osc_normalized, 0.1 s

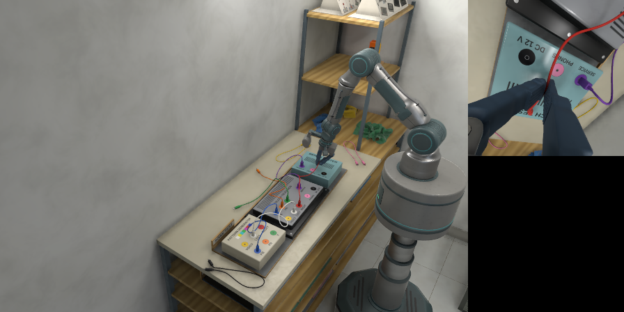R 477 -209 109, 16 -12 -98, 98 -13 17, 2. Base. Camera 360 1611 1325, 26 -79 -55, -95 -30 -2

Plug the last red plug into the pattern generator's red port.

[0.001, 0.008, -0.008, 0.009, -0.007, 0.000, 0.99, 0.000, 0.000, 0.000]
